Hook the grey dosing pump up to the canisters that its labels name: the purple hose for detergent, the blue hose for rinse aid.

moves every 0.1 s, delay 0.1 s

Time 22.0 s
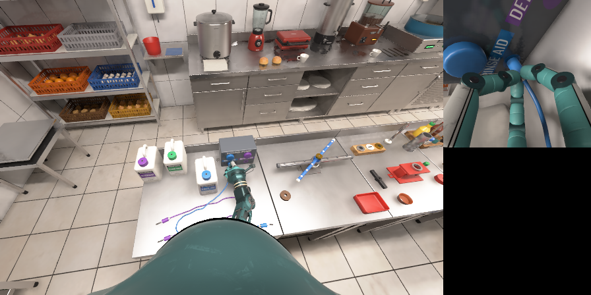C553 R512698364479557579507582443003t500496648i512507653m490506653e504650254

R500502500
R500502500t500499501i490494495m509495495
Ri488493494m510494494
Rt500501499i487493493m511493493
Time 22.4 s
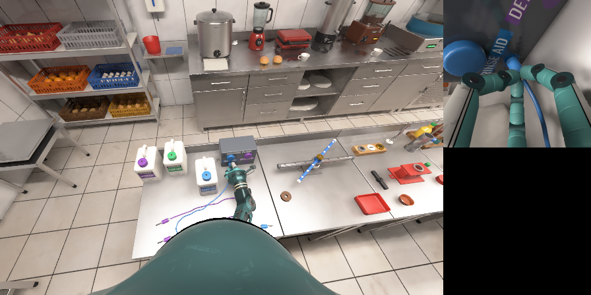C554 R512698361479557580508582443003t500495649i511507653m491505652e504650251

Rt500502499i486492492m512493492
Rm513493492
Rt500498501i491495495m508496495
Rt500490503i500500498m498501498
Rt500485504i506504500m491505500
Rt500485504i508504500m490506501
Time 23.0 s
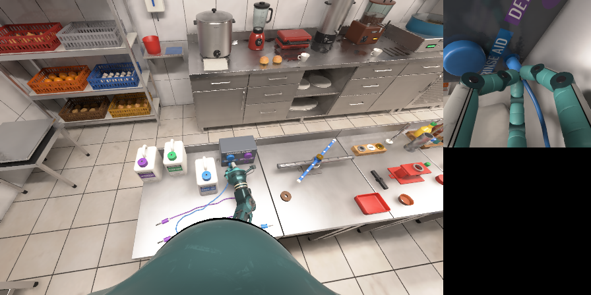C554 R512698361479557580508582443005t500493649i511507652m490505652e504650251

Rt500492501i508505500m491505501
R500499500i504502500m496502500
Ri501500500m499500500
R500499499
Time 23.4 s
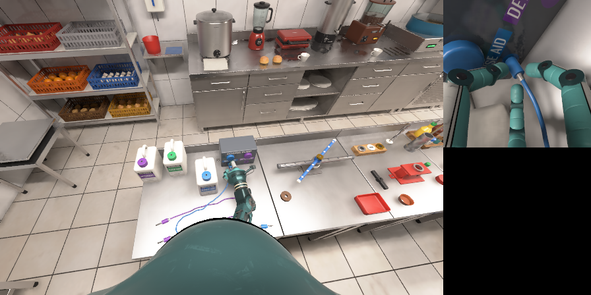C554 R512699361479557579508582443027t500478652i519511652m481511652e504650251

R501496493
R502493486499501501500
R503491483498506509500
R504491484496512517500t500497500i502501500m498501500
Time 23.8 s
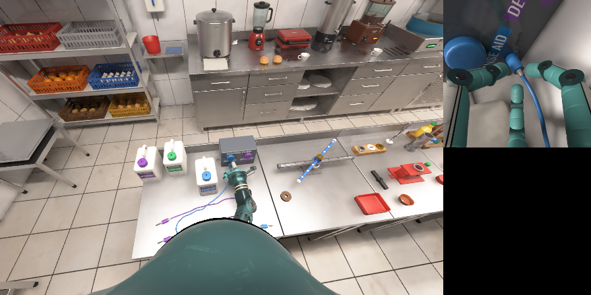C554 R513697358479558579507581442027t500478652i519511652m481511652e503650247

R504491489493517522500
R504491494491520523500
R504492497491521522500
R504493497492520519500
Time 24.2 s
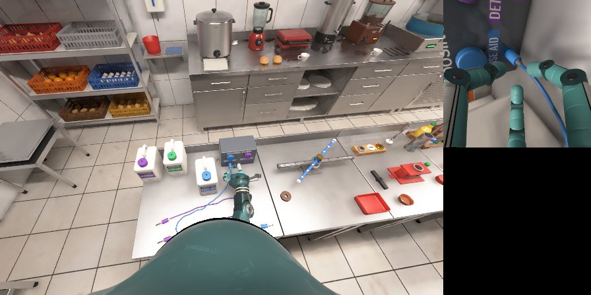C554 R514693353480559578469572438031t500476652i520512652m479512652e499650239

R503493496493519517500
R503491496494519515500
R502492494495520514500
R502493492495522515500
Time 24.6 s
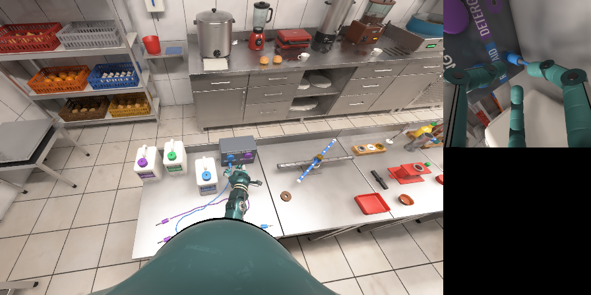C554 R516690352486563577435552445032t500475652i521512652m479512652e498650235

R502494489495524517500
R502495486496525517500
R502497484497525516500
R502498482498526516500
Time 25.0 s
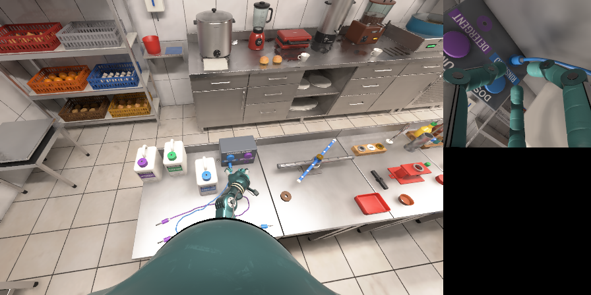C554 R517687346499565576407527475032t500475652i521512652m479512652e500650232

R502499480500527516500
R502500480502527516500
R503501481503527515500
R503501482505528515500
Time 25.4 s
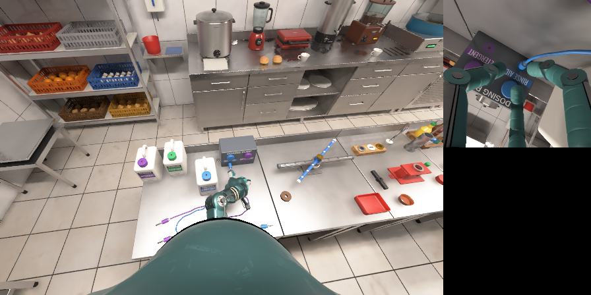C554 R518687338513565575401503514032t500475652i521512652m479512652e501650232

R502501483507528515500
R503501484509527515500
R503502486510526514500
R503502487511525514500
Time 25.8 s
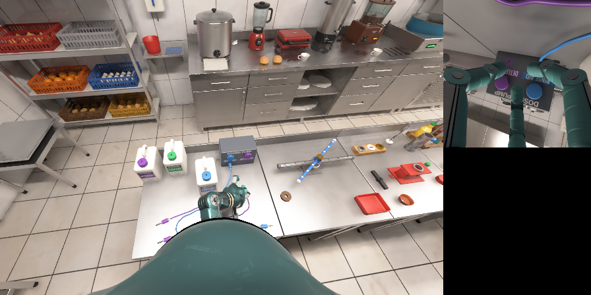C554 R520687330529561574417478551032t500475652i521512652m479512652e501650232

R502502489512525515500
R501502489513525515500
R501501490514525515500
R500502490514524516500
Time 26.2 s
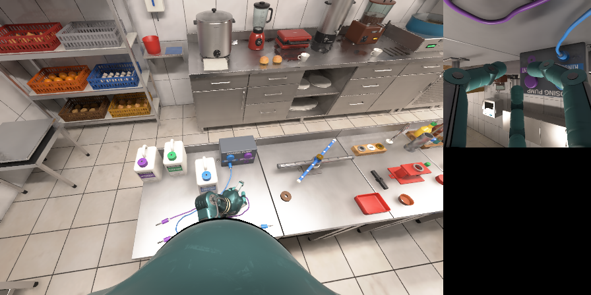C554 R521688325544555571448451570032t500475652i521512652m479512652e501650232

R499503490513524516500
R497503490512524517500
R494503490512524518500
R492504490511523519500
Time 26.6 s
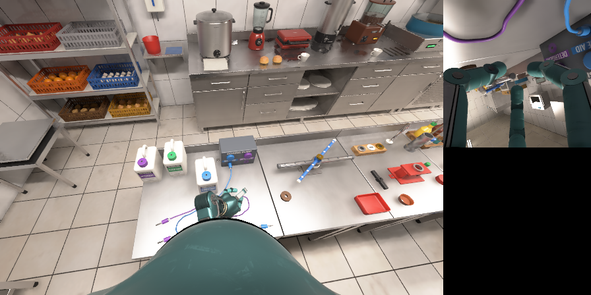C554 R520689321554554564484431571032t500475652i521512652m479512652e501650232

R489505489509523520500
R486505488507523520500
R482505488506523521500
R478504487504522523500
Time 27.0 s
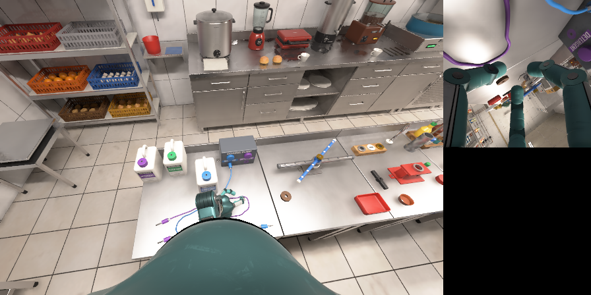C554 R515691316558562552529424558032t500475652i521512652m479512652e501650232

R474504486502521524500
R469503486500519525500
R465502486498518526500
R460500485495515527500
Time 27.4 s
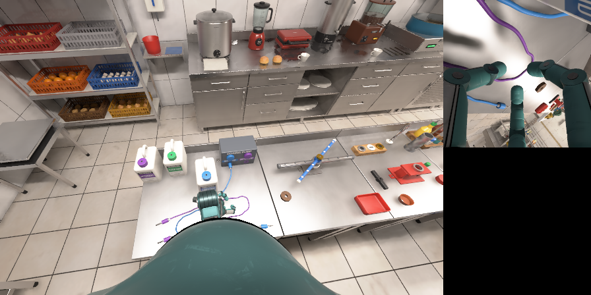C554 R504693309548580538569440540032t500475652i521512652m479512652e501650231

R457498484492512528500
R455496483490509529500
R454496483489505530500
R455497484488501530500
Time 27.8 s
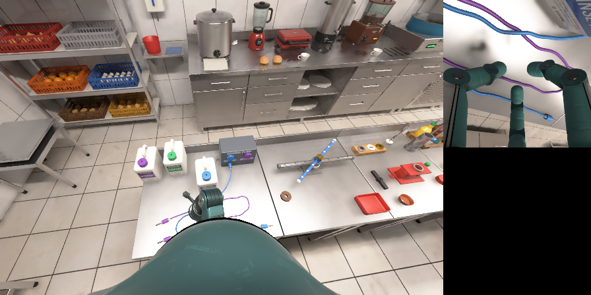C554 R484693302517596521593478528032t500475652i521512652m479512652e501650231

R459499486488498530500
R464503488488497530500
R469508488488497531500
R474511487489499531500
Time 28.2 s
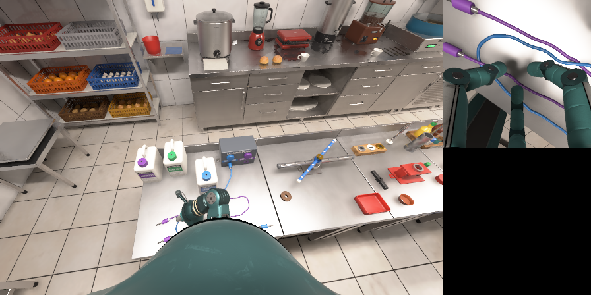C554 R465692295473596503593525529032t500475652i521512652m479512652e500650233

R479512485489500530500
R483509481489501526500
R487505480489501521500
R491502484492501514500
